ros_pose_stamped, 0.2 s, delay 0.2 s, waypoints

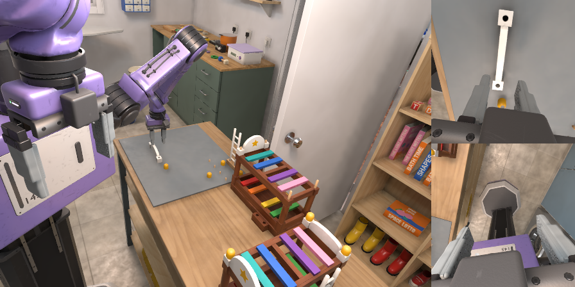R 347 -90 544, 0 0 -100, 0 -100 0, 94. L -50 562 96, 1 -1 -100, 62 78 0, 38. Base. Camera 644 -273 793, -37 76 -54, 87 49 10
right_pose: {position: {x: 0.3472, y: -0.0896, z: 0.5445}, orientation: {x: -1.000, y: 0.001, z: 0.000, w: 0.000}}
right_gripper: {position: 0.0940}
left_pose: {position: {x: -0.0503, y: 0.5623, z: 0.0963}, orientation: {x: 0.329, y: 0.944, z: -0.002, w: 0.004}}
left_gripper: {position: 0.0382}
base: {forward: 0.0000, left: 0.0000, turn_left: 0.000}

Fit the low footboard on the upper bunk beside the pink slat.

right_pose: {position: {x: 0.3471, y: -0.0900, z: 0.5439}, orientation: {x: -1.000, y: 0.001, z: 0.000, w: 0.000}}
left_pose: {position: {x: -0.0606, y: 0.5622, z: 0.0786}, orientation: {x: 0.299, y: 0.954, z: -0.001, w: -0.001}}
base: {forward: -0.0001, left: 0.0000, turn_left: 0.000}
